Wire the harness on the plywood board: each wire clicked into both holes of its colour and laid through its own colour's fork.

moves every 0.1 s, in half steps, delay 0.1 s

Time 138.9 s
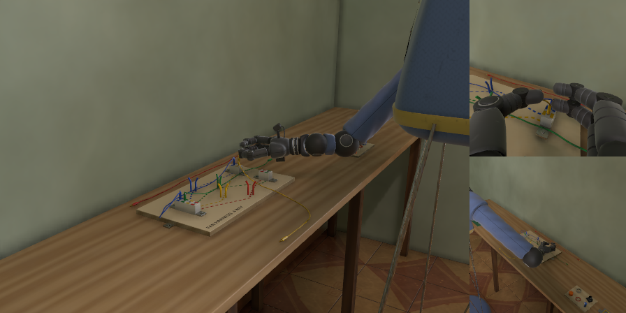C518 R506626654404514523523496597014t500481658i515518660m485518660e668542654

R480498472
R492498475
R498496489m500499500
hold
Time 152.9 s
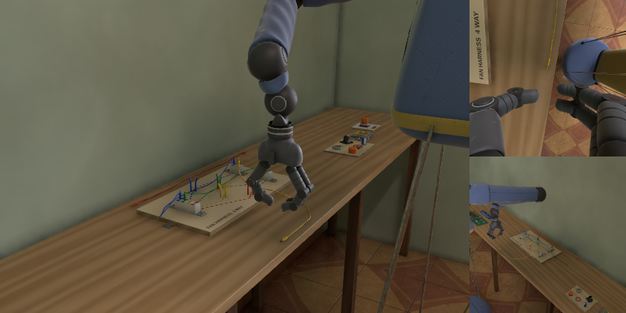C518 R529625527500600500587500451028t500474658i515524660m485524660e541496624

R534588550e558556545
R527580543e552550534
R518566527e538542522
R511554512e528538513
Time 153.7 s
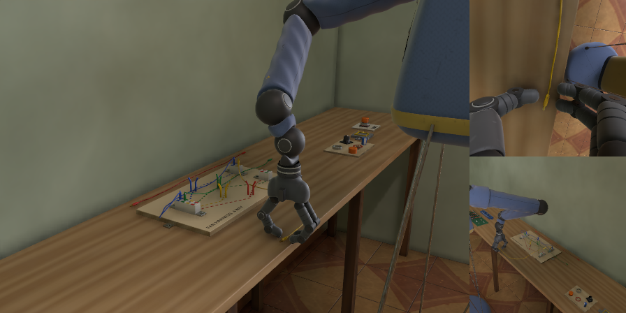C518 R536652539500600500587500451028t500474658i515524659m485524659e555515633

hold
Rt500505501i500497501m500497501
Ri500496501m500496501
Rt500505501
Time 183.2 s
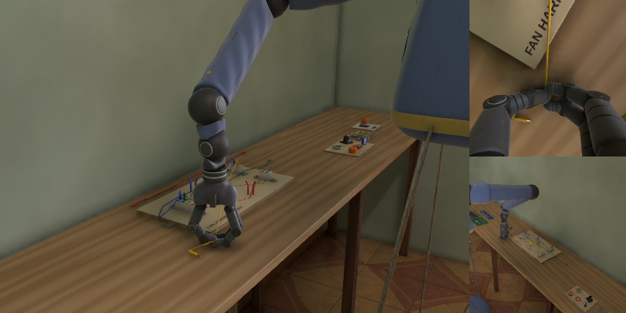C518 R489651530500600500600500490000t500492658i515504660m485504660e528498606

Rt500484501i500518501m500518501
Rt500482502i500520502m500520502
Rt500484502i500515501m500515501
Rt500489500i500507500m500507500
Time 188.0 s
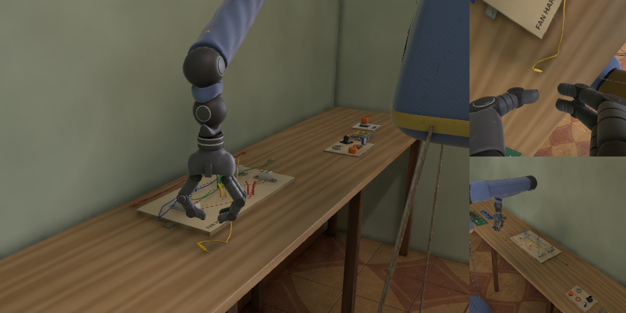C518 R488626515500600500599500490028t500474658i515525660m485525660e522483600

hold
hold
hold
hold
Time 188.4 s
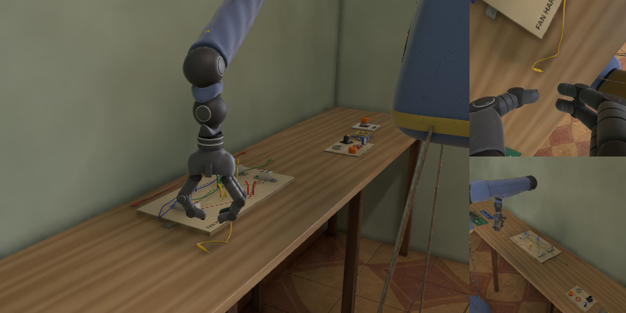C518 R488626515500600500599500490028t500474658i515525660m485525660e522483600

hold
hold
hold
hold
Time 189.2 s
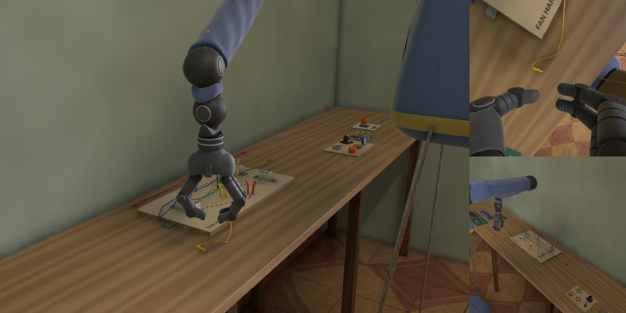C518 R488626515500600500599500490028t500474658i515525660m485525660e522483600

hold
hold
R511496501497476518500
R521492503495454537500
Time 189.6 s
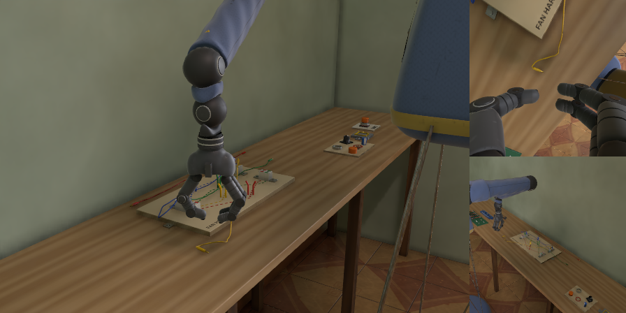C518 R488626515500600500599500490028t500474658i515525660m485525660e522483600

R528490507499442547500
R529492509504438550500e538492558
R528500507511440549500e534512550
R522506504520444547500e542556554
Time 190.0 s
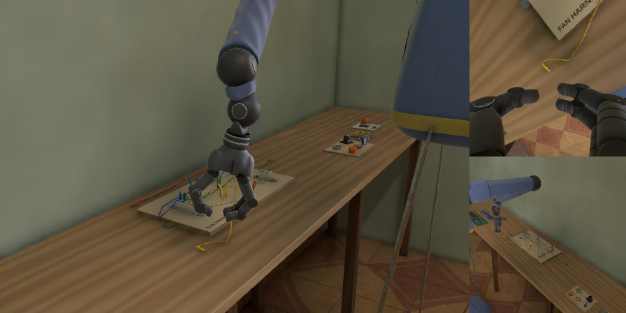C518 R492624516472596494592529528028t500474658i515525660m485525660e528480610

R515514502528448544500e549594550
R506516500536452543500e530578524
R501526499544456541500e507570496
R496526498554458540500e484554466
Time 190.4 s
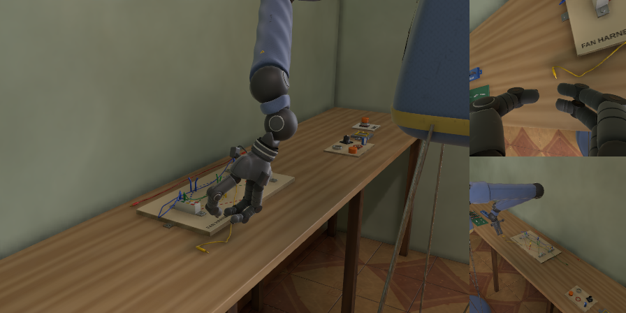C518 R494627517445584495562544565028t500474658i515525660m485525660e535493617

R497528497564462537500e472562444
R495528497573466531500e478590436
R496524496569474524500e506618452
R495518494559484515500e534636481
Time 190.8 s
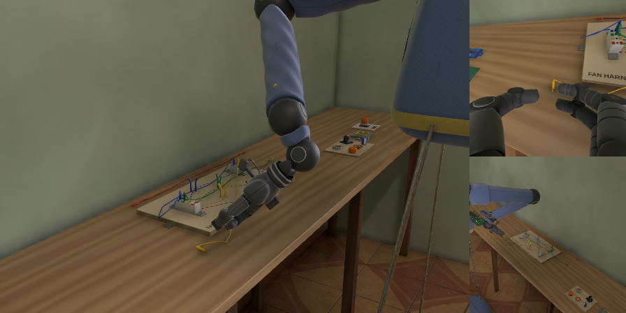C518 R493632518426566510530519593028t500474658i515525660m485525660e532508609

R497514497546492510500e550628496
R499510499528496507500e532578491
Re506528486
hold
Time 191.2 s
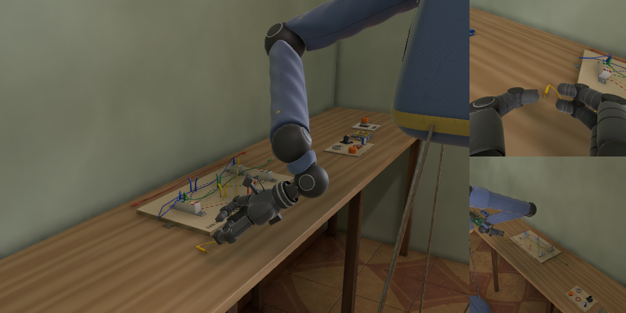C518 R492635518420555523521489597028t500474658i515525660m485525660e540532606

hold
R496504493506510500500e538550512
R490506495510518499500
R492512499511522501500e574606502
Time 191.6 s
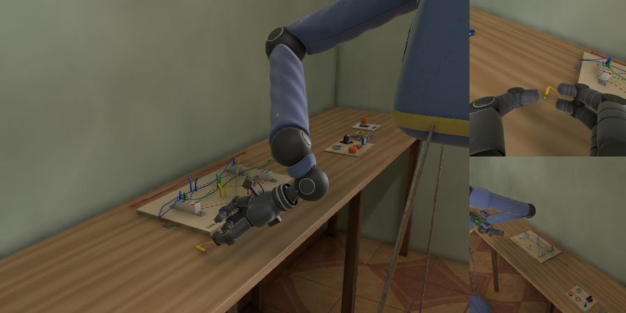C518 R491635517420554526523487596028t500474658i515525660m485525660e542537607

R486512496514524504500e550590472
R478516490518532503500e540592449
R475518490521534503500e534590433
R478518493521532503500e521574428
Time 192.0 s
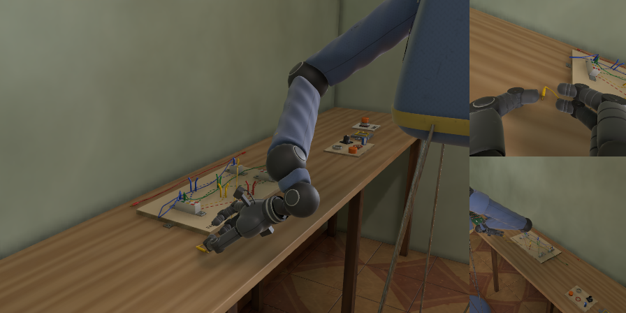C518 R488638518428551547541478588028t500474658i515525660m485525660e558561603

R488512495514522504500e509544447
R497504497507512502500e500516476
R500500500
hold
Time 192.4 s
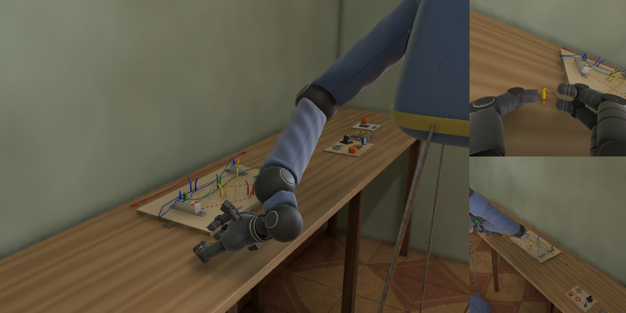C518 R485641518437545563556469577028t500474658i515525660m485525660e561572592

hold
R500478497
R500446497
R503430497496496501500
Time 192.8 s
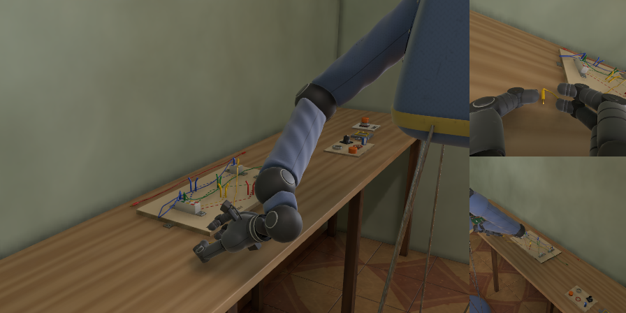C518 R485640518437545563556469577028t500474658i515525660m485525660e561572592

R506432500493492501500
R504452504482484497500
R504476504468474497500
R504492507458468492500
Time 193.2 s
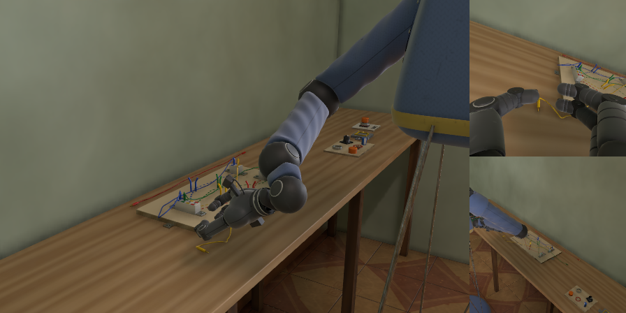C518 R486627518433549556550475582028t500474658i515525660m485525660e565569600

R502496506454466487500
R504498504453470483500e506394604
R502496506452474476500e525412595
R503498503457480469500e545458569
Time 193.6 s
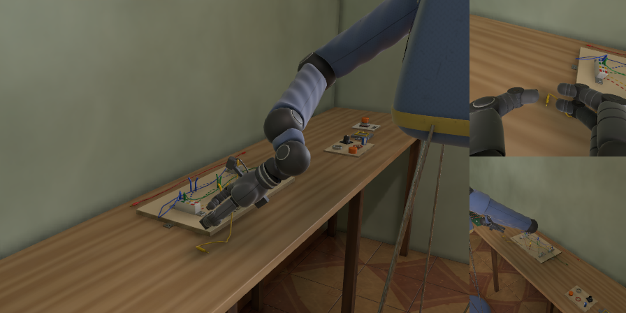C518 R486627519429566522530500595028t500474658i515525660m485525660e565550621

R503498503464486465500e530474543
R500498503473490463500
R497500503480496456500e468466497
R497500503486502448500
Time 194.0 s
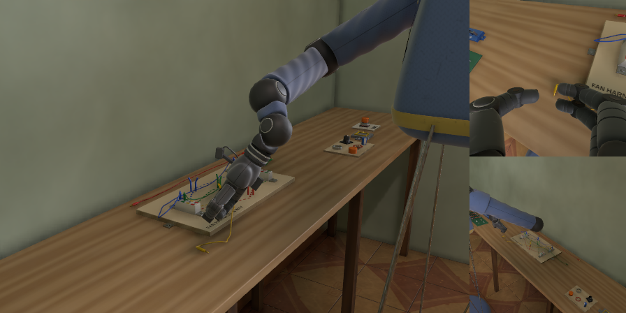C518 R487627519444583495522520596028t500474658i515525660m485525660e570543630

R496500501498506443500
R497500500506508441500
R497498497513510446500e383430422
R499496499517508453500e386408425
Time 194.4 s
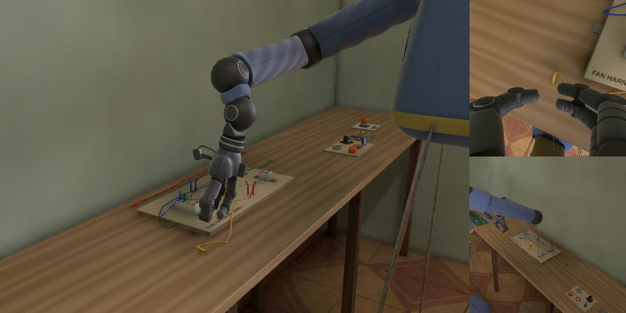C518 R487628520478597492531515594028t500474658i515525660m485525660e554535622

R499496499513506470500e420426446
hold
hold
R501498501501500499500
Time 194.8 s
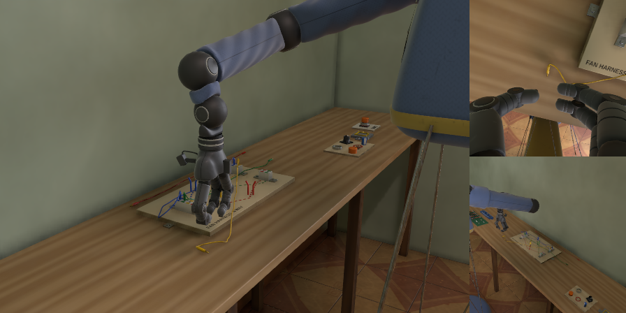C518 R487628520499600500537501593028t500474658i515525660m485525660e539522612

R499500499
R487520501501504499500e489484494
R473546505500508500500e479468489
R461566513500512500500e470456481
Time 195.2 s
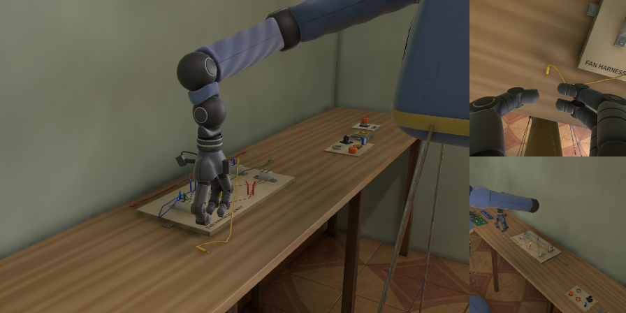C518 R487629520500600500538500592028t500474658i515525660m485525660e537521611

R459576517500514500500e472466477
R468568512500510500500e486496481
R483554507499506501500e498518489
R494546502e506528495
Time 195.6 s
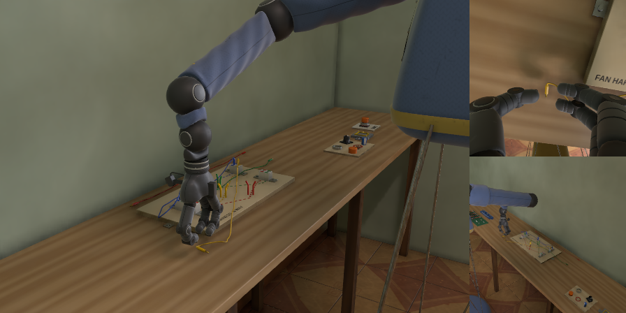C518 R479644523501600500546499589028t500474658i515525660m485525660e532515606

R499540499e506530492
R502528496
hold
R502508496
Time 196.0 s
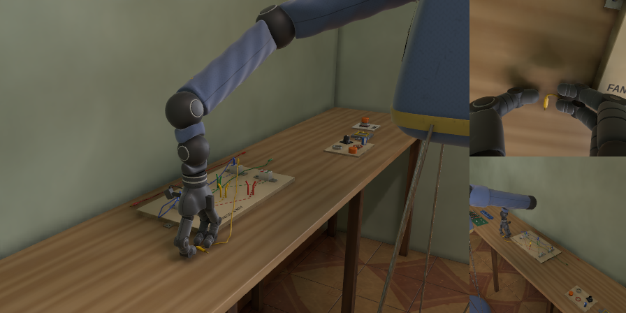C518 R478652524500600500547500589028t500474658i515525660m485525659e532519604

Rm500500501
Rt500503499i500497500m500498500
Rt500505498i500495499m500496499
R503498495506500510500t500506498m500495499
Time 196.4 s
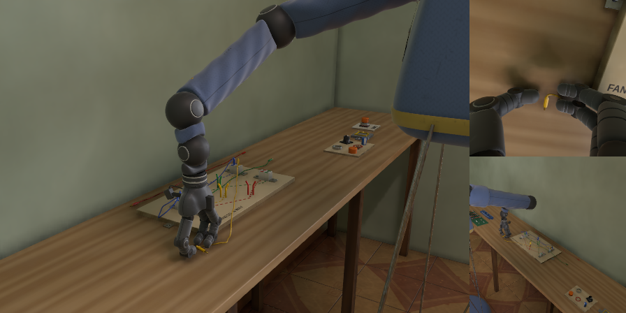C518 R478652524500600500546500589028t500475658i515525659m485525659e532519604

R505480493518502527500t500503499
R506476492521502532500t500495502i500503501m500501502
R505490493515500526500i500504502
R503506497509500513500
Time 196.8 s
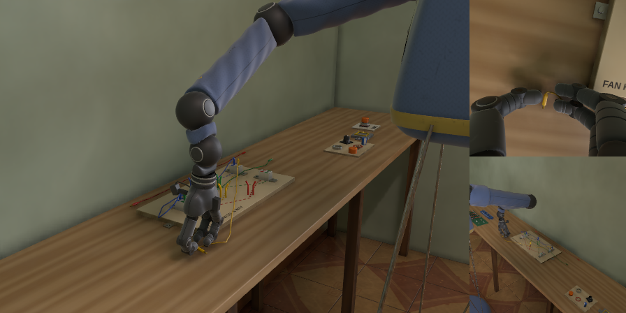C518 R478649524486599510547498588020t500479657i515521659m485521658e531517603

hold
R501500499501500501500
hold
hold
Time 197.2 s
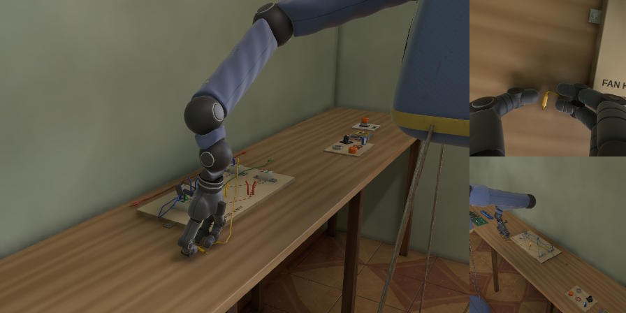C518 R478650524480597513547497588028t500474658i515524660m485524660e531518602

hold
Rt500506500i500495500m500495500
hold
Ri500495500
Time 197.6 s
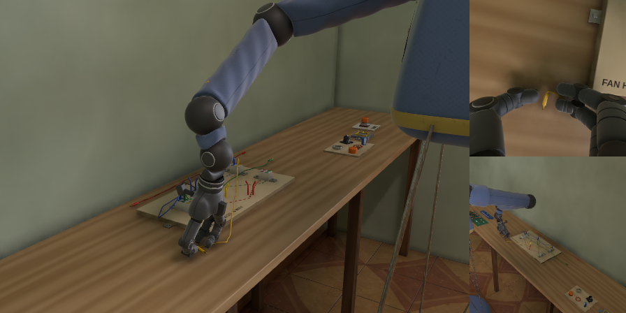C518 R478650524480597514547497588026t500475658i515523660m485523660e531518602

Rt500503500i500495500m500495500
Rt500502500i500495500m500496500
Rt500503500i500495500m500496500
Rt500503500i500495500m500495500
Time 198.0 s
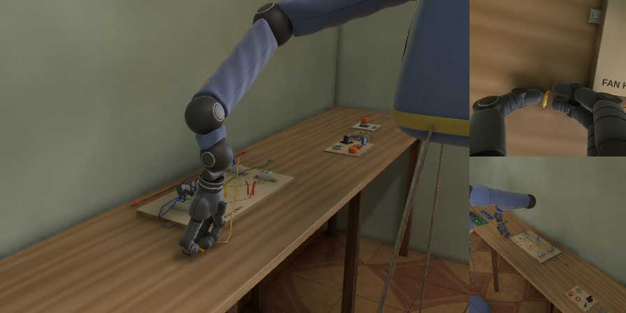C518 R478650524480597513547497588014t500480658i515517660m485517660e531518602

Rt500504500i500495500
Rt500504500i500495500m500495500
Rt500504500i500495500m500495500
Rt500504500i500496500m500495500
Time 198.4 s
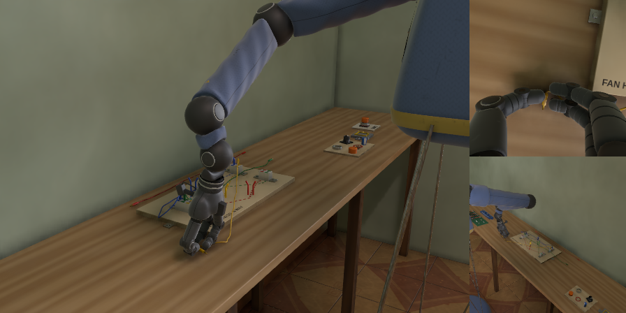C518 R478650524480597513547497588005t500484659i515511660m485512660e531518602

Rt500504500m500496500
R500494497t500505500
R500486497t500500499i500499499m500499499
R500476497t500501498i500498498m500498498
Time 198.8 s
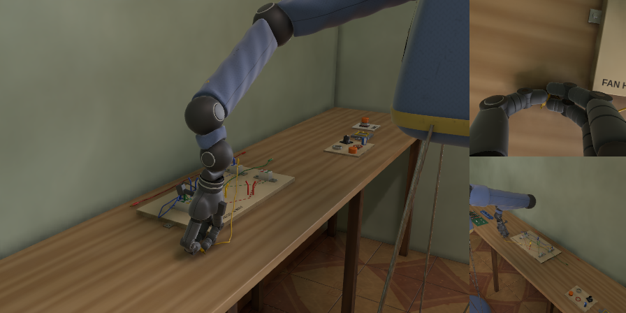C518 R478650524480597513547497588000t500489659i515507660m485508660e531518602

R501470499t500502497i500497498m500496497
R501462499
R499452499t500503498i500497499
R500458497t500501499i500499500m500498499
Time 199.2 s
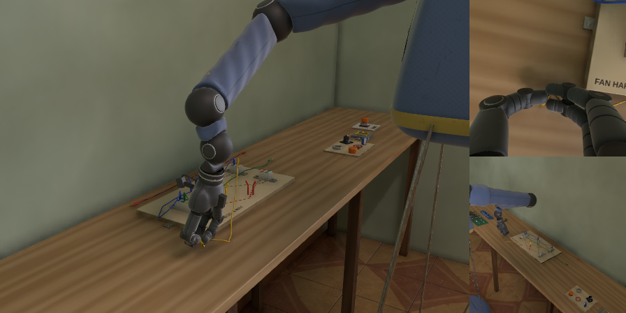C518 R478644524480597513547498588000t500489658i515505659m485508659e530514604

R500476497t500501500
hold
hold
hold
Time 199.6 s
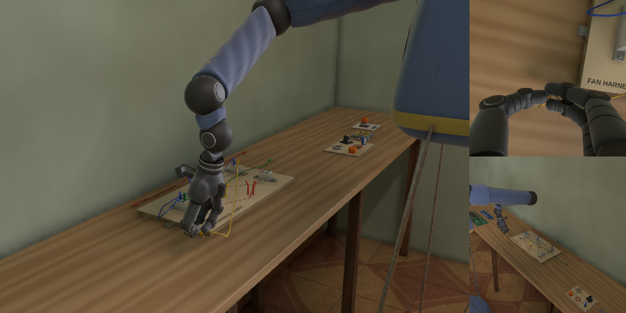C518 R478639524480597513547498588000t500489658i515504659m485508659e530511604

hold
R501520499
R501542499
R501554499
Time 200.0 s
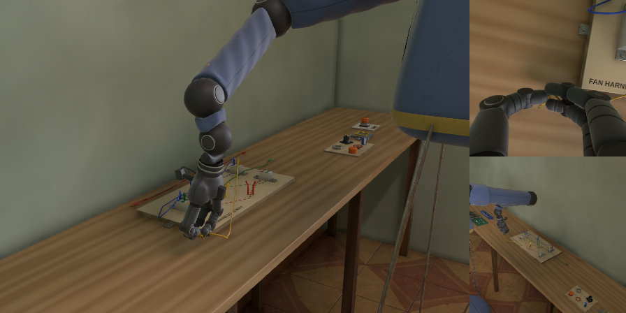C518 R478642524480597513547497588000t500489658i515504659m485508659e530511604

R502548496
R502530496
hold
hold
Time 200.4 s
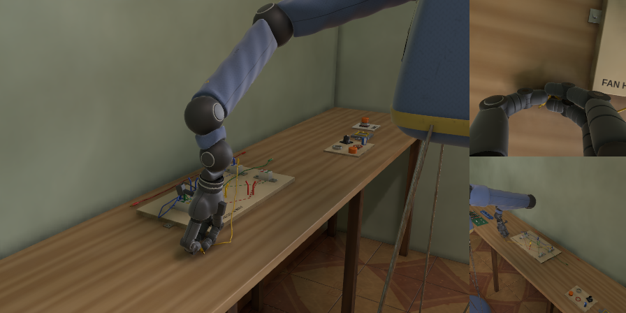C518 R478650524480597514547497588000t500489658i515504659m485508659e531518602

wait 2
Rm500499500
Rt500499500m500501500
Rt500498500i500502500m500502500
Rt500497500i500504500m500503500
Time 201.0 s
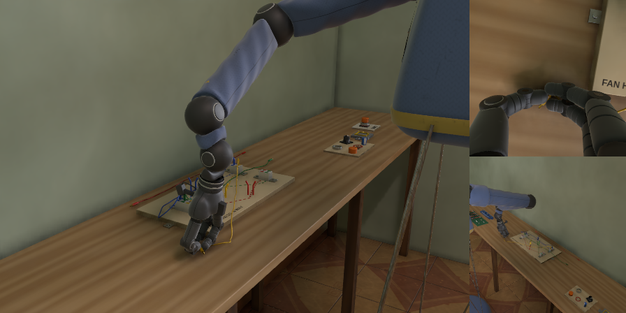C518 R478650524480597513547497588000t500489658i515504659m485508660e531518602

Rt500496500i500505500m500504500
Rt500490500i500514501m500511500
Rt500488501i500517501m500514500
Ri500514501
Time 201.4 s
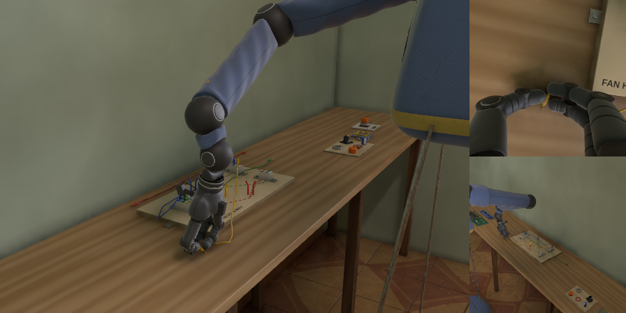C518 R478650524480597513547497588006t500483658i515510659m485513660e531518602

hold
hold
hold
hold
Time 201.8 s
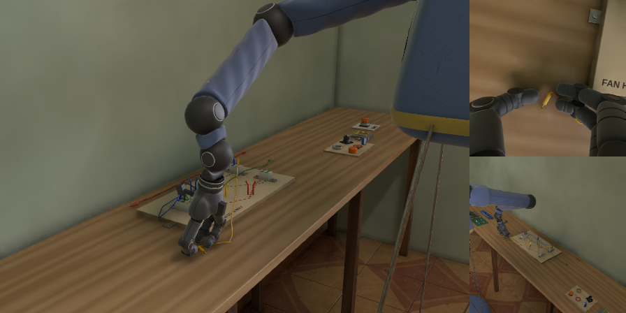C518 R478650524480597513547497588028t500474659i515524660m485524660e531518602

hold
Rt500507499i500495500m500495500
hold
hold
Rt500503500i500495500m500495500
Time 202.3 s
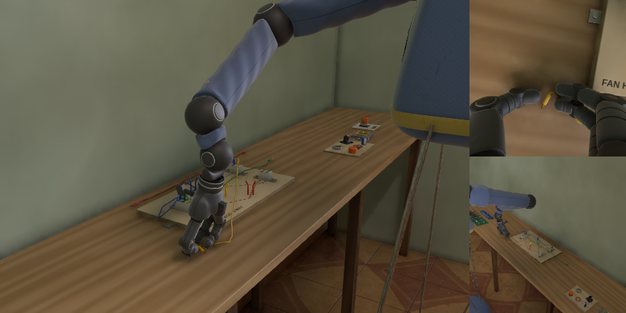C518 R478650524480597513547497588020t500479658i515521660m485521660e531518602

Ri500495500m500495500
Rt500502500i500495500
Rt500503500i500495500m500495500
Rt500504500i500495500m500495500
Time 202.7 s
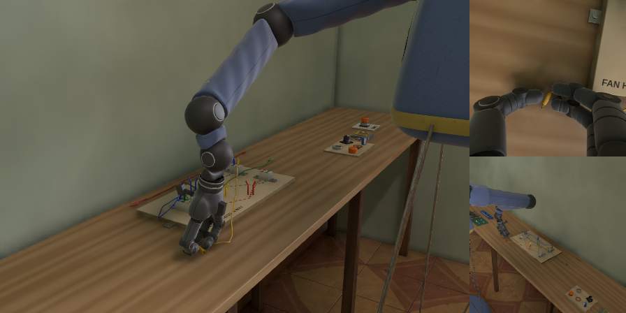C518 R478650524480597513547497588012t500481658i515516660m485516660e531518602

Rt500504500i500495500
Rt500504500i500495500m500495500
Rt500504500i500495500m500495500
Rt500504500
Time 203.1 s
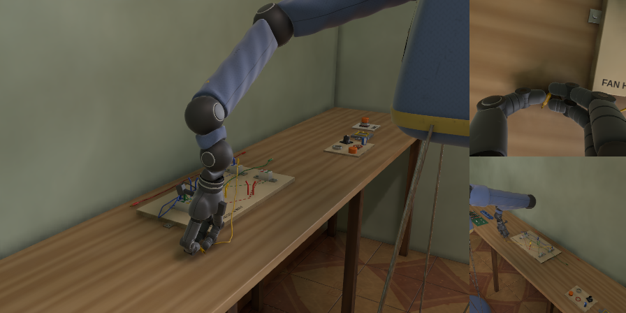C518 R478650524480597513547497588002t500486659i515510660m485511660e531518602

R500496497t500504500m500497500
R500488497t500500499m500499499
R500480497t500501498i500499499m500498498
R500472497t500502497i500498498m500496497
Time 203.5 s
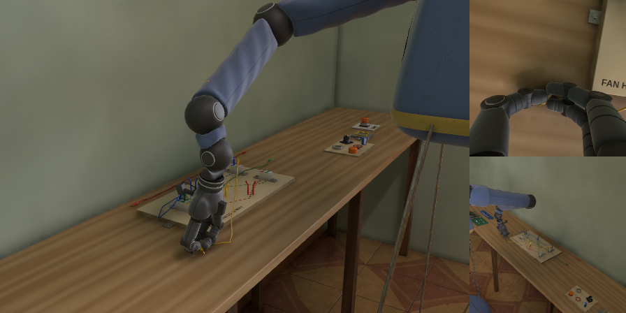C518 R478649524480597513547497588000t500489659i515507660m485508660e531517603

R501464499t500503498m500497498
R501454499i500498499m500497499
R500454497t500502500i500500501m500498500
R500470497
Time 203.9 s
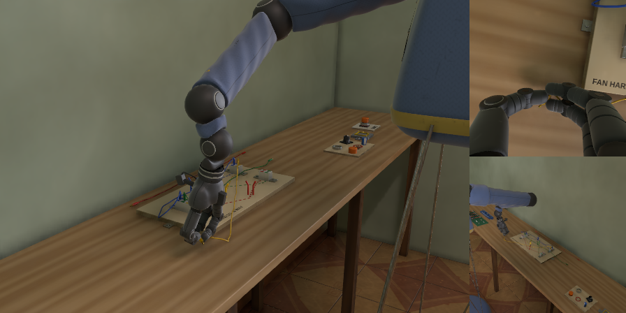C518 R478642524480597513547498588000t500489658i515505658m485508659e530513604

hold
Rt500502499i500499500m500497499
hold
hold
